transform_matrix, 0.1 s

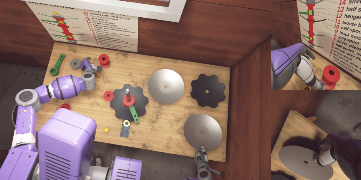R 292 -581 52, 96 1 -27, -27 0 -96, 0, tips 17 49 121, 24 63 125, 6 63 123, -10 41 58. L 662 112 134, 49 -28 -82, -50 -87 -1, 55, tips 15 1 125, 15 -95 125, 7 -43 74, -10 -41 66. Base. Camera 219 -202 1349, 25 4 -97, 17 -99 0
right matrix: 0.007 -0.270 0.963 0.292 -1.000 0.001 0.008 -0.581 -0.003 -0.963 -0.270 0.052; gripper: 0.000; thumb: 0.017 0.049 0.121; index: 0.024 0.063 0.125; middle: 0.006 0.063 0.123; ring: -0.010 0.041 0.058
left matrix: 0.712 -0.499 0.495 0.662 -0.413 -0.867 -0.280 0.112 0.568 -0.005 -0.823 0.134; gripper: 0.055; thumb: 0.015 0.001 0.125; index: 0.015 -0.095 0.125; middle: 0.007 -0.043 0.074; ring: -0.010 -0.041 0.066
base: 0.000 0.000 0.000

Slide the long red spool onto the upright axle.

right matrix: 0.008 -0.105 0.994 0.291 -1.000 0.003 0.008 -0.581 -0.004 -0.994 -0.105 0.066; thumb: 0.019 0.073 0.106; index: 0.021 0.047 0.119; middle: 0.005 0.050 0.118; ring: -0.010 0.042 0.056
left matrix: 0.711 -0.499 0.495 0.662 -0.413 -0.867 -0.280 0.112 0.569 -0.005 -0.822 0.134; middle: 0.007 -0.044 0.073
